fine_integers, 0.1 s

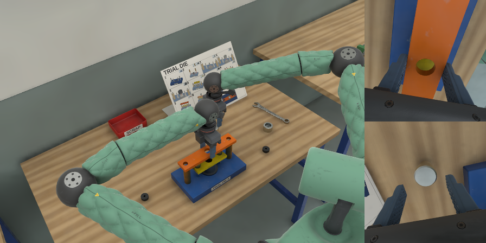R 792 -63 105, 0 -1 -100, -99 -16 0, 60. L 606 70 149, 0 0 -100, -98 -17 0, 52. Base. Camera -199 480 1147, 68 -27 -68, -42 -91 -7
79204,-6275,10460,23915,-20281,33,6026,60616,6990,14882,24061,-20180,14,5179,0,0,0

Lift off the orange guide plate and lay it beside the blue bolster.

78613,-6164,13505,21637,-22840,95,6026,61696,9024,17446,24078,-20188,111,4158,2,4,-3
